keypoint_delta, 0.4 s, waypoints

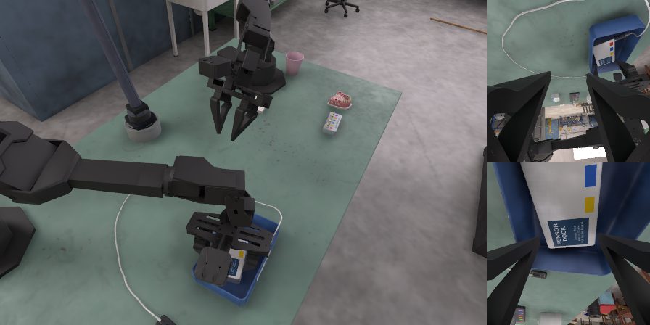R -23 555 228, -8 98 -18, 96 3 -27, 66. L -30 420 461, -29 81 -52, 75 -14 -65, 40. Camera 608, 2 75 66, 100 -2 0

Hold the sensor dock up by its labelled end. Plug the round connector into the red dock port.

R495436502501500501501500501 L500500500500500500500500500
